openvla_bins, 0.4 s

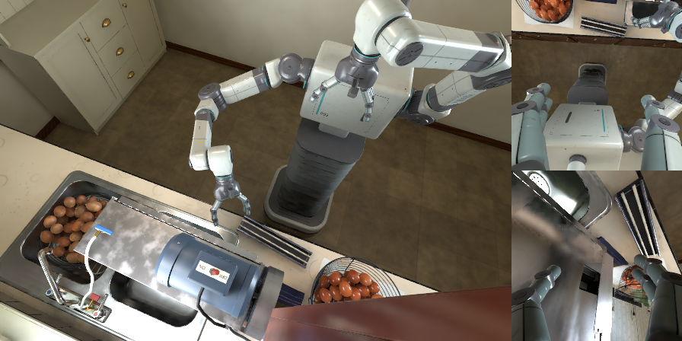R -88 166 960, 11 89 45, 87 -30 40, 106, tips 0 -62 145, 12 61 147, -12 60 147. L 227 -172 701, -4 47 88, -94 -33 13, 126, tips 0 75 145, 12 -74 147, -12 -74 147. Camera 1163, 5 -47 -88

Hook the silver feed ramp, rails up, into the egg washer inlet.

181 163 171 159 99 95 213 128 128 128 128 128 128 128 128 128 128 128 128 128 128 128 255 128 128 128 128 128 128 128 128 128
